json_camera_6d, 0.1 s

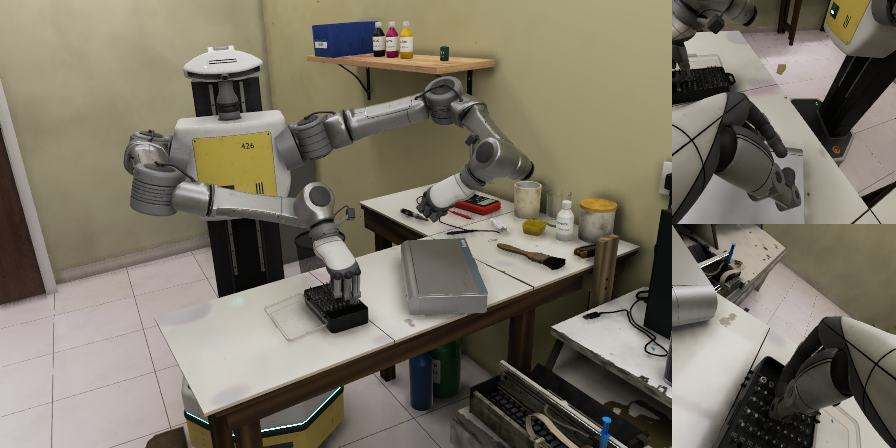R 26 171 1234, 7 93 35, 42 29 -86, 0, tips 19 46 121, 20 56 123, 7 49 68, -11 46 60. L 254 -34 1428, 2 46 89, 93 -33 15, 5, tips 17 -35 122, 18 -67 124, 7 -46 80, -11 -43 71. Base. Camera 649, -6 -93 -36
{"right": {"position": [0.026, 0.171, 1.234], "rotation": [0.904, -0.206, 0.375, 0.423, 0.295, -0.857], "gripper": 0.000, "thumb": [0.019, 0.046, 0.121], "index": [0.020, 0.056, 0.123], "middle": [0.007, 0.049, 0.068], "ring": [-0.011, 0.046, 0.060]}, "left": {"position": [0.254, -0.034, 1.428], "rotation": [-0.365, -0.826, 0.430, 0.931, -0.332, 0.152], "gripper": 0.005, "thumb": [0.017, -0.035, 0.122], "index": [0.018, -0.067, 0.124], "middle": [0.007, -0.046, 0.080], "ring": [-0.011, -0.043, 0.071]}, "base": [0.000, 0.000, 0.000]}

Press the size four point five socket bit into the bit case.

{"right": {"position": [0.026, 0.180, 1.239], "rotation": [0.904, -0.201, 0.378, 0.424, 0.301, -0.854], "gripper": 0.000, "thumb": [0.022, 0.073, 0.107], "index": [0.026, 0.030, 0.104], "middle": [0.007, 0.048, 0.068], "ring": [-0.011, 0.046, 0.061]}, "left": {"position": [0.254, -0.033, 1.428], "rotation": [-0.365, -0.826, 0.429, 0.931, -0.332, 0.152], "gripper": 0.005, "thumb": [0.017, -0.035, 0.122], "index": [0.018, -0.066, 0.124], "middle": [0.006, -0.047, 0.080], "ring": [-0.011, -0.043, 0.071]}, "base": [0.000, 0.000, 0.000]}
